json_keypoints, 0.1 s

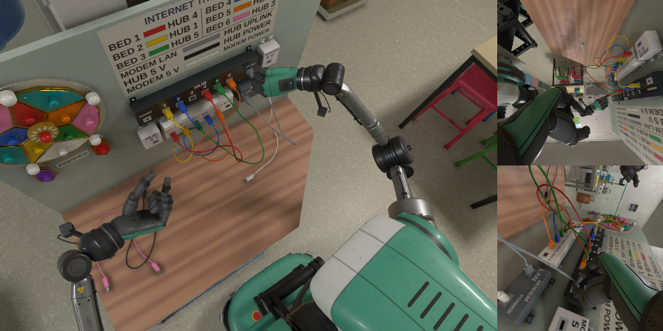R 677 -145 358, 87 0 -50, 0 100 -1, 1, tips 15 35 123, 16 58 124, 6 44 70, -10 41 62, -21 39 57. L 510 239 439, 50 -80 32, 29 51 81, 17, tips 15 -25 125, 16 -69 125, 6 -43 74, -10 -40 66, -21 -39 60. Base. Camera 237 261 1099, 28 -29 -92, -55 -83 9
{"right": {"points": [572.5, -145.3, 417.6, 676.6, -155.8, 357.9, 676.5, -134.9, 357.7], "thumb": [15.3, 35.0, 123.4], "index": [16.4, 58.4, 124.3], "middle": [6.2, 43.5, 70.1], "ring": [-10.2, 40.7, 62.1], "little": [-21.3, 39.2, 57.1]}, "left": {"points": [449.5, 335.3, 400.1, 515.2, 248.5, 453.8, 504.6, 229.9, 424.2], "thumb": [14.9, -24.6, 124.5], "index": [15.5, -69.0, 125.4], "middle": [6.1, -43.2, 74.1], "ring": [-9.6, -39.9, 65.8], "little": [-21.1, -38.7, 59.9]}, "base": [0.0, 0.0, 0.000]}

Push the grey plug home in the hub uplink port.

{"right": {"points": [574.8, -146.4, 416.2, 678.9, -163.9, 356.6, 678.9, -129.9, 356.3], "thumb": [15.3, 27.0, 124.4], "index": [14.4, 68.4, 125.3], "middle": [6.2, 43.2, 73.2], "ring": [-10.2, 40.7, 64.1], "little": [-20.9, 39.6, 58.4]}, "left": {"points": [450.4, 334.7, 399.9, 516.1, 248.0, 453.7, 505.4, 229.2, 423.8], "thumb": [15.5, -23.9, 124.5], "index": [15.4, -69.2, 125.4], "middle": [5.7, -43.4, 73.4], "ring": [-9.7, -40.0, 65.0], "little": [-20.8, -38.6, 59.9]}, "base": [0.1, 0.0, 0.000]}
